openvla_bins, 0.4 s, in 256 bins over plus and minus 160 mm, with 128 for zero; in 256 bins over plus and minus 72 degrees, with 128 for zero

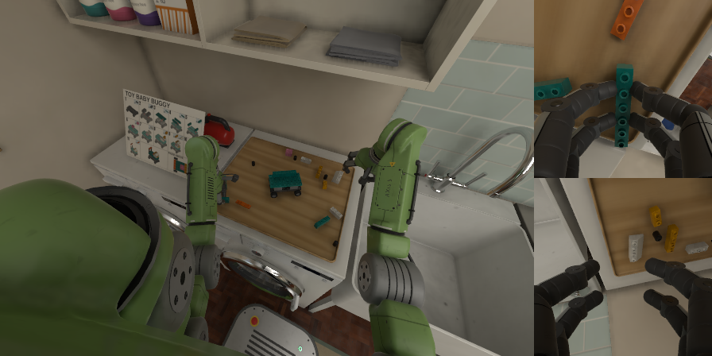R 321 -25 687, 6 25 97, -86 -48 18, 44, tips 18 -30 146, 18 30 146, -18 30 146, -18 -30 146. L -187 78 758, -1 63 78, -1 78 -63, 9, tips 18 13 145, 18 -12 146, -18 -13 145, -18 12 146. Base. Camera 679, 1 -63 -77

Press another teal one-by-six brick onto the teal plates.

128 128 128 128 128 128 90 128 128 128 128 128 128 128 128 128 128 128 128 182 86 123 128 126 126 0 128 128 128 128 128 128 128 128 128 128 128 128 128 128 128
